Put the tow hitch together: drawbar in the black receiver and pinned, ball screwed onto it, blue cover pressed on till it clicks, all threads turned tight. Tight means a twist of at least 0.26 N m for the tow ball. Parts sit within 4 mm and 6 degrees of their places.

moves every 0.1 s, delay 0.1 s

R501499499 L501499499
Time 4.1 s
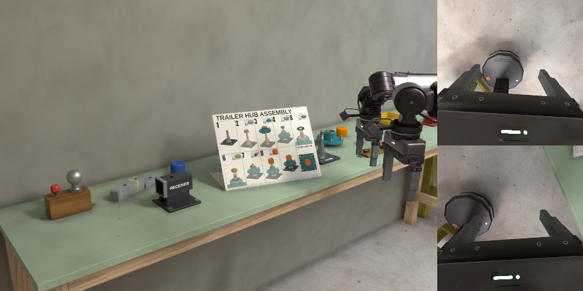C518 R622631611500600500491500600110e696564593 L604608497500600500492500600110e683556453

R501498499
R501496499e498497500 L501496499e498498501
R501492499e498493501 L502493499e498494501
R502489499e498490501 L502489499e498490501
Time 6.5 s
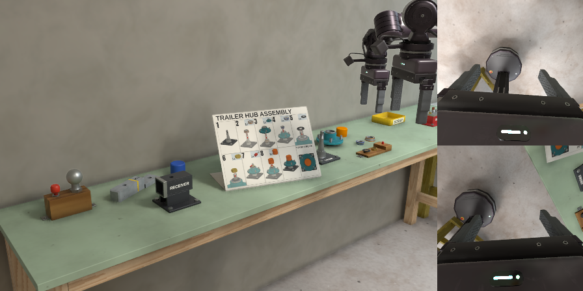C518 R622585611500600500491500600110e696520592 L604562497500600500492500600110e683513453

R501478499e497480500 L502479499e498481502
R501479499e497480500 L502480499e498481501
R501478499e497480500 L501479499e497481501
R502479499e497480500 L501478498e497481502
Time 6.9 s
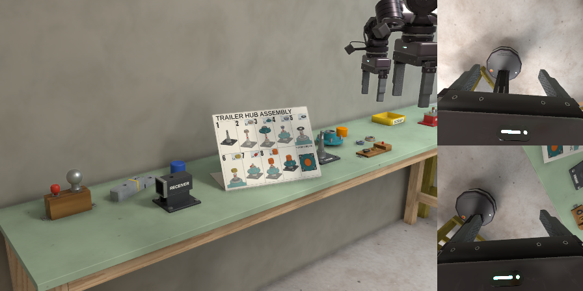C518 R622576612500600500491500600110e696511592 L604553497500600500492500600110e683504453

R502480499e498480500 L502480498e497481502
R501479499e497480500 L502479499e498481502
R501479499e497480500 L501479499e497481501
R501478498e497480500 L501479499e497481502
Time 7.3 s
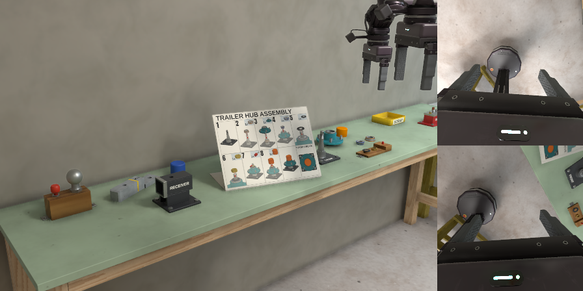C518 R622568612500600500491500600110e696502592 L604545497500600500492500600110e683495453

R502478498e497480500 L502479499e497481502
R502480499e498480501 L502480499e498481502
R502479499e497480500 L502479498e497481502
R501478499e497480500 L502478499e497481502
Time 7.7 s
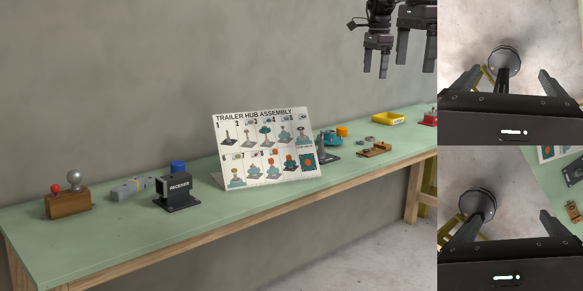C518 R622558611500600500491500600110e696493592 L604535497500600500492500600110e683486453

R501479499e497480500 L501479499e497481501
R501479499e497480500 L501480498e497481501
R502479499e497480500 L502480498e497481502
R502478498e497480500 L502478499e497481502
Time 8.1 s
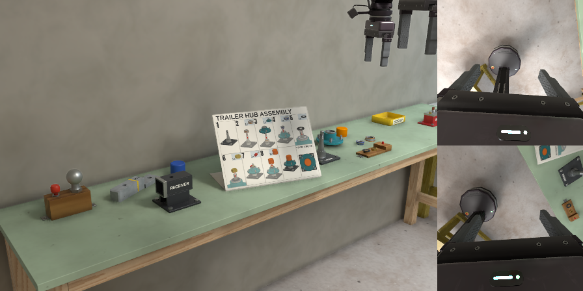C518 R622549611500600500491500600110e696484592 L603526497500600500492500600110e683476453

R502478499e497480500 L502478499e497481502
R501478499e497480500 L502479499e497481502
R501479499e497480500 L502480499e497481502
R501481499e497480501 L501481498e497481502
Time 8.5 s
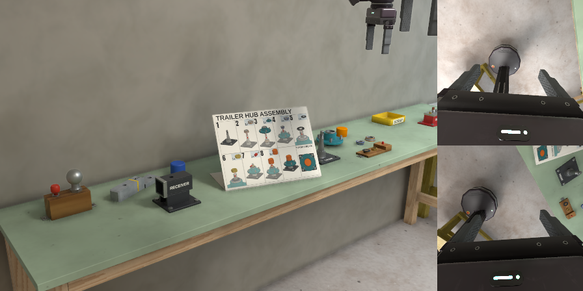C518 R622541611500600500491500600110e696475592 L604518497500600500492500600110e683467453

R502483498e498481503 L501483498e497481501
R502486498e499484503 L502487499e497483501
R502489499e498489502 L502490499e497489501
R502493499e497494500 L502493499e497495502
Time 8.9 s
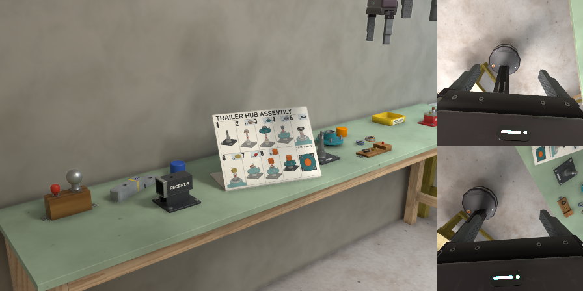C518 R622533611500600500491500600110e696466593 L604510497500600500492500600110e683458453

R501496499
L501498498
L501498498
R502498498
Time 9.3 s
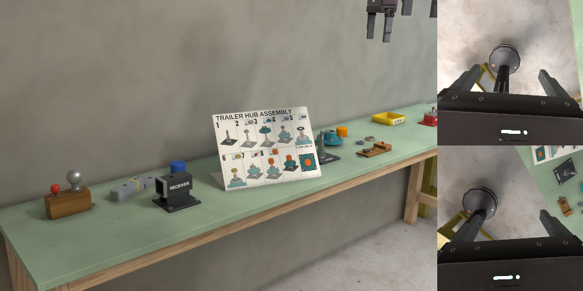C518 R622532612500600500491500600110e696465593 L603509497500600500492500600110e683457453

hold
hold
B501500499
B504500497
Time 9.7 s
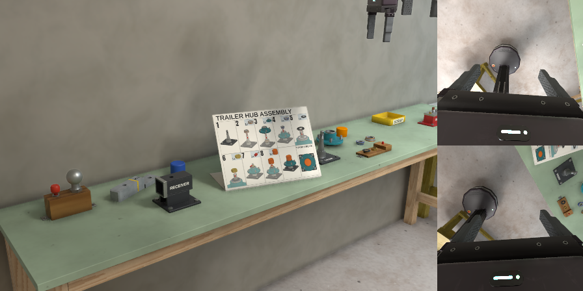C518 R622532611500600500491500600110e696465593 L604509497500600500492500600110e683457453

B507501494
B511501492
B514501489
B517502487
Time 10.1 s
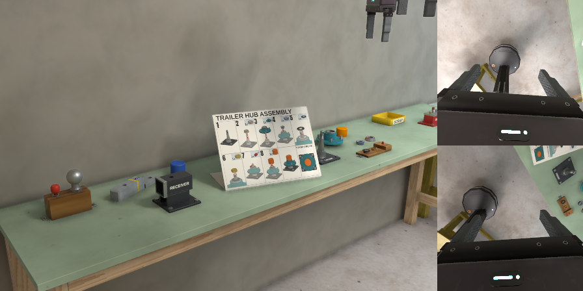C518 R622532613500600500493500600110e695465593 L601509498500600500493500600110e679457453

B520502484
B524502481
B527502479
B529502477
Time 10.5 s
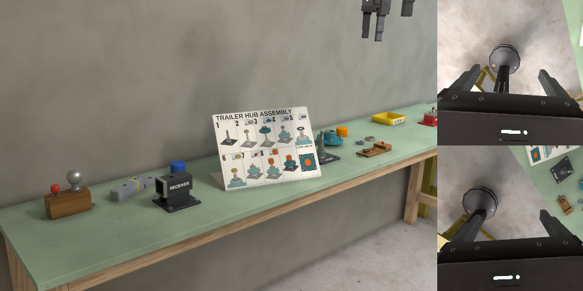C518 R618532616500600500499500600110e691465592 L591509503500600500499500600110e668457454

B532502475
B534503473
B537503470
B540503468
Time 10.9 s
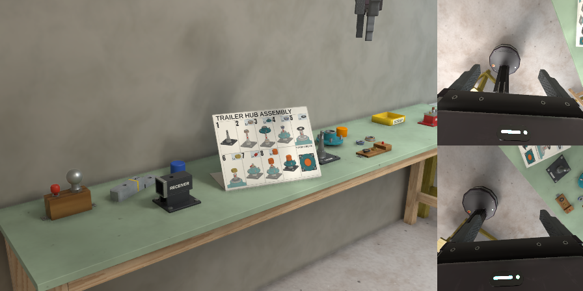C518 R614532622500600500507500600110e684465593 L577509512500600500507500600110e651457456

B542503467
B544503466
B546503464
B548503462
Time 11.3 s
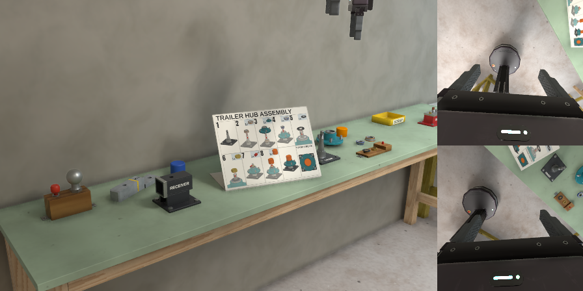C518 R609532630500600500517500599110e676465593 L561509524500600500517500598110e629457461

B549503461
B550503460
B551503459
B552503458
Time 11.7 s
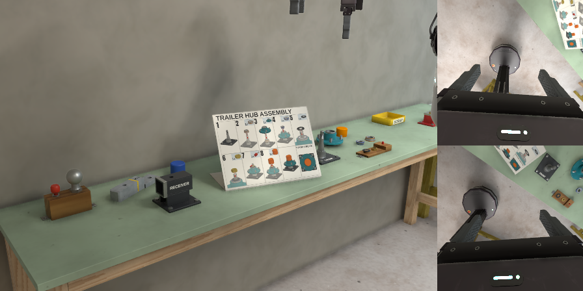C518 R605532639500600500528500596110e667465595 L546509539500600500528500596110e604457469

B554504458
B554504458
B554503457
B555503457
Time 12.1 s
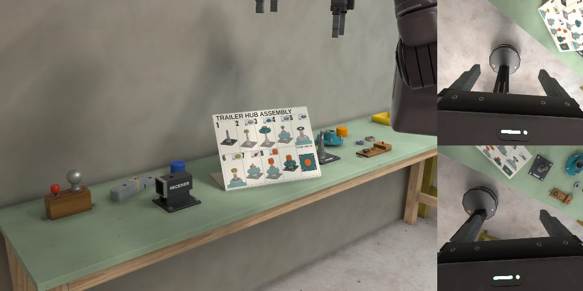C518 R601532650500600500540500592110e657465598 L530509558500600500540500592110e578457482

B555503457
B554503457
B553503457
B553504458
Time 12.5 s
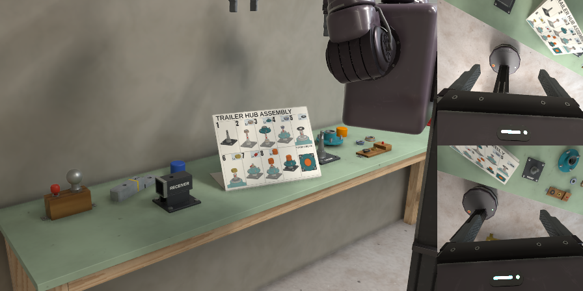C518 R599532664500600500553500585110e647465603 L514509584500600500553500585110e554457498

B552504459
B551503460
B549503461
B548503462
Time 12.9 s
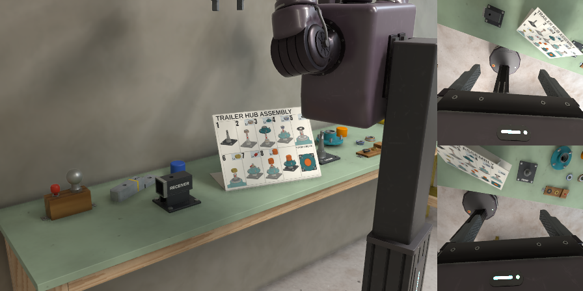C518 R598532675500600500564500577110e639465609 L504509606500600500564500577110e533457517

B546503463
B544503465
B542503467
B540503468
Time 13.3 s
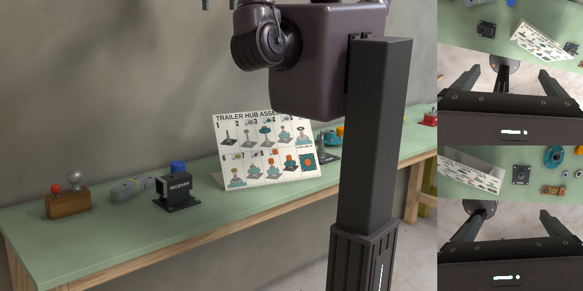C518 R599532684500600500571500570110e632465615 L499509625500600499571500570110e516457536

B538503470
B536503472
B533502474
B530502476
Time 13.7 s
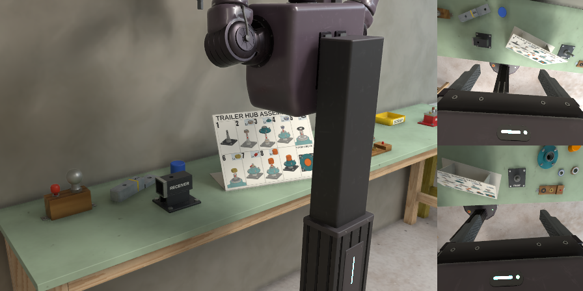C518 R600532693500600500578500563110e627465620 L495509645500600500578500562110e504457552

B527502479
B524502481
B520502483
B517502486
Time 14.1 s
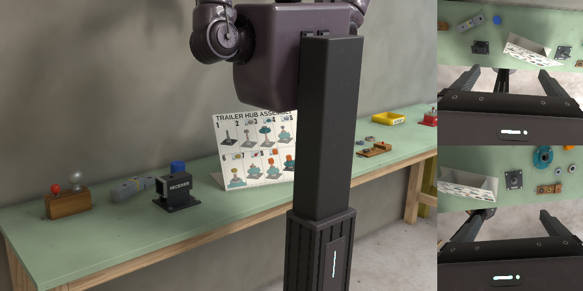C518 R602532699500600500582500558110e624465625 L494509657500600499582500557110e496457565

B515501489
B512501491
B508501493
B504501496
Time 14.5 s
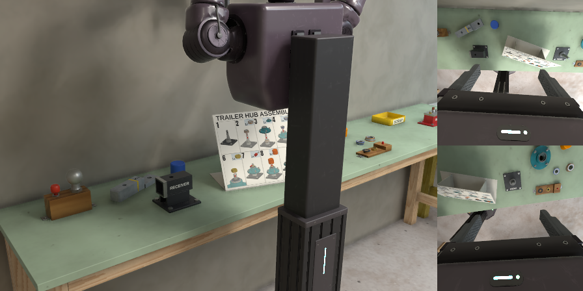C518 R603532701500600500584500555110e622465627 L493509664500600500584500555110e492457572

hold
hold
hold
hold
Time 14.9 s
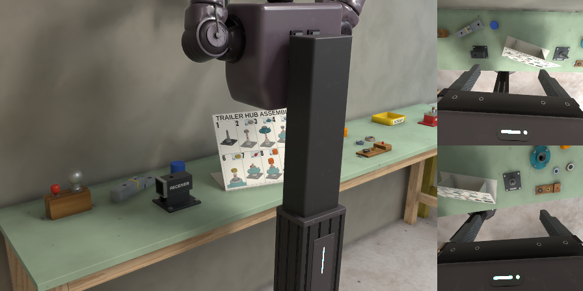C518 R603531701500600500584500554110e622465627 L493509664500600500584500554110e492457573

hold
L495507497500497500465
L492515494500493500500
L486525489500488500500
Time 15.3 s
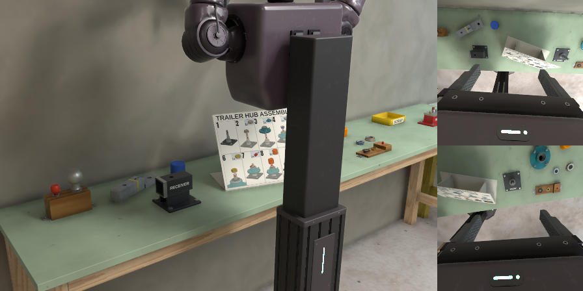C518 R603532702500600500584500554110e621465628 L492510664500600500583500556110e491457573

L481534486500485500500
L479540485501483500500
L478542486501482500500
L478541487500482500500
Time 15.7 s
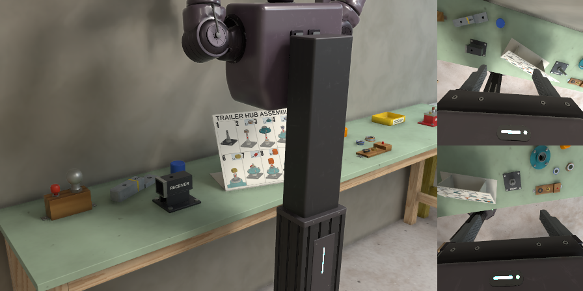C518 R603531701500600500584500554110e621465627 L484527659500600500566500575079e485455570

L479541487500482500500e473507506
L479541487500481500500e464511509
L478542486500482500500e459515510
L478541485500482500500e457519510
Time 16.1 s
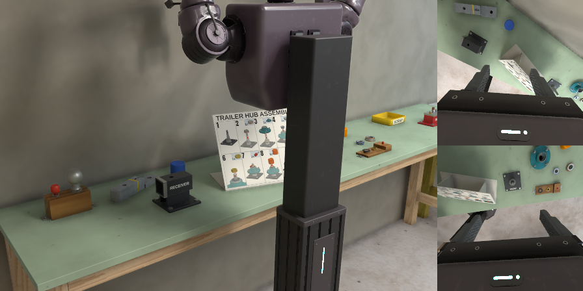C518 R603532702500600500584500554110e621465628 L474546654501600500542500591075e472458571

L478541485500482501500e457523510
L479541486500482501500e460526509
L479541486500482500500e463528507
L479541487500482500500e463532506
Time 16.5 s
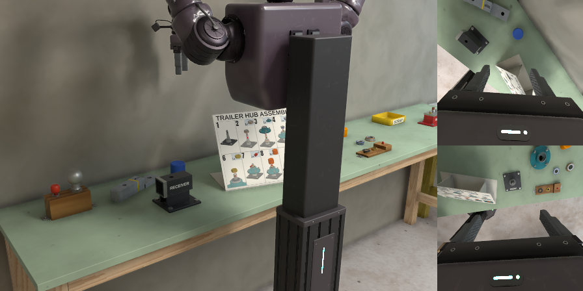C518 R603532701500600500584500554110e622465628 L466562649500600500519500598075e453468575

L479541486500482500500e463536505
L479541486500482500500e466538502
L479541486500482500500e472536500
L478542486500482500500e475536499
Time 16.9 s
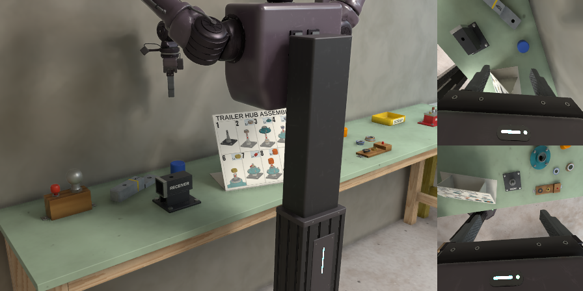C518 R603532702500600500584500554110e622465628 L456581644500600500491500600075e437483576

L478541487501482501500e478535497
L479541487501481501500e482532497
L479541487500482500500e483535495
L479542486500482500500
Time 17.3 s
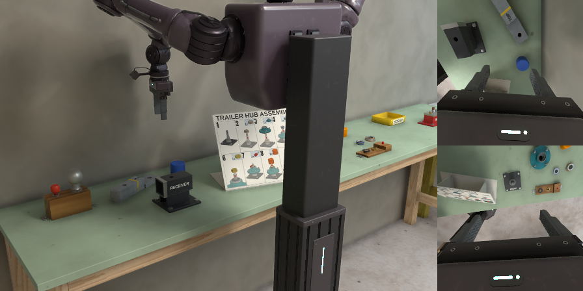C518 R603532702500600500584500554110e622465628 L446602638500600500460500592075e427498574

L479542486500482500500
L479541487501482500500
L479541487501482500500e491533493
L479542487500482500500e492534493
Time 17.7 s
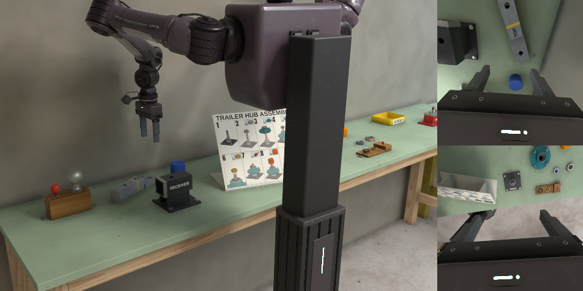C518 R603532702500600500584500554110e622465628 L437619633500600500439500579075e421511571

L479542487500482500500
L480540487501482501500
L482538488501483501500
L487529491500487500500
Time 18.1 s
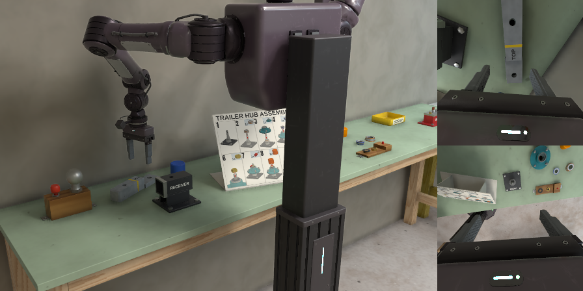C518 R603532702500600500584500554110e622465628 L427640628500600500417500556075e419524568

L492519494500492500500
L497509497
L499502499501499500500
L500499499
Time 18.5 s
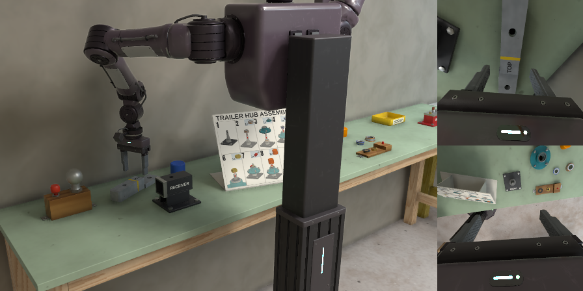C518 R603532701500600500584500554110e622465628 L424647626500600500412500547075e419530568

L500499499500500500500
L501499499
L501500499
L500506499
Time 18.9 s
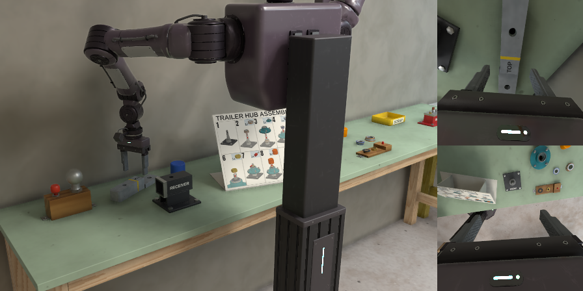C518 R603532701500600500584500554110e622465628 L424647626500600500412500547075e419530568

L500515499
L500525498
L501531498500500500460
L501526499500500500460
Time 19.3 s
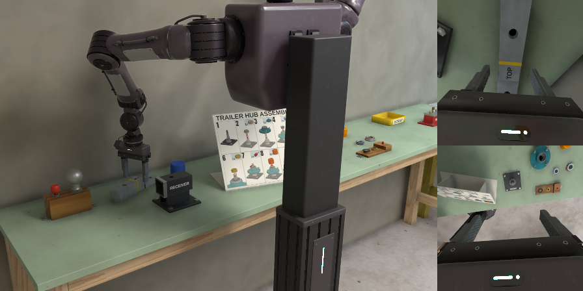C518 R603532701500600500584500554110e622465628 L424656626500600500412500547075e420534570

L501516499500500500460
L500507499
hold
L500499499501500500460
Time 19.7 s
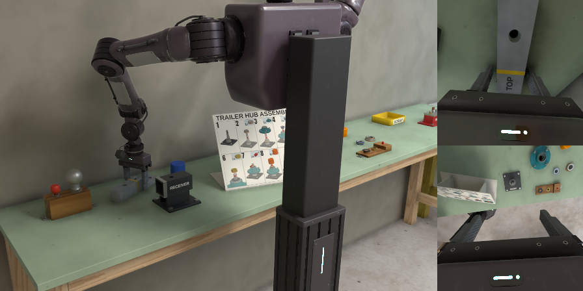C518 R603532702500600500584500554110e622465628 L424662626500600499412501547064e422539573

L500499499501500500460
L500499499500500500490
L500499499500500500490
L500499499500500501490
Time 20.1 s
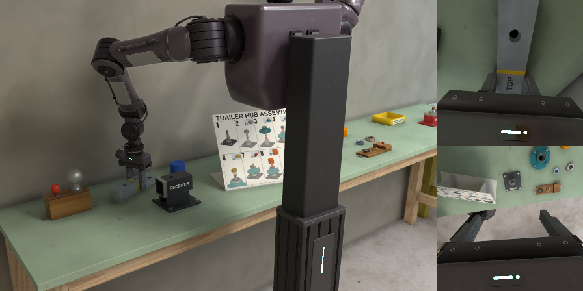C518 R603532701500600500584500554110e622465628 L424662626500600500412500547040e422539573

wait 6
L500498498
hold
hold
hold
L500492497500499500500
L501486494500496500500
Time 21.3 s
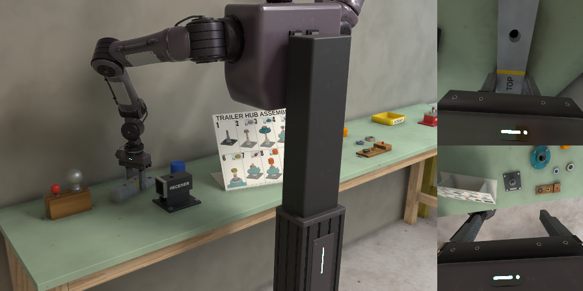C518 R603532702500600500584500554110e622465627 L424662626500600500412500547040e422539572

L504481486500488501500
L507482473499481501500
L508481463499478500500
L506483461500476500500
